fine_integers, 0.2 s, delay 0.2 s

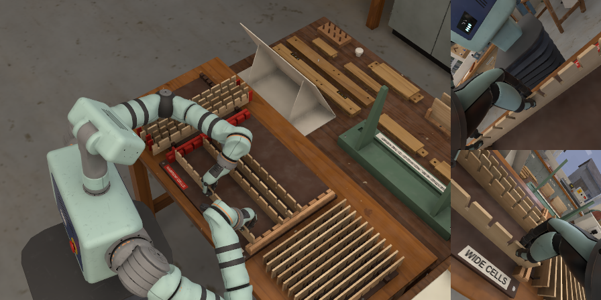R 408 -121 63, 2 0 -100, 99 17 2, 2, tips 13 32 104, 18 46 105, 3 47 105. L 378 49 63, -4 0 -100, 97 25 -4, 2, tips 12 -32 105, 17 -45 106, 3 -47 105. Base. Camera -51 -904 1585, 28 55 -78, 89 -46 0
40837,-12098,6347,20217,23910,236,150,1291,3221,10432,1837,4595,10540,321,4668,10518,37781,4888,6257,-18961,-24606,416,172,1223,-3170,10484,1746,-4513,10586,348,-4690,10490,0,0,0

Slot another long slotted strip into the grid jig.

40777,-12125,4562,20218,23902,237,28,1383,4392,10048,1745,3809,10242,345,4289,10351,37721,4908,4524,-18965,-24617,410,0,1477,-4286,10142,1707,-3747,10268,381,-4233,10287,13,-8,0
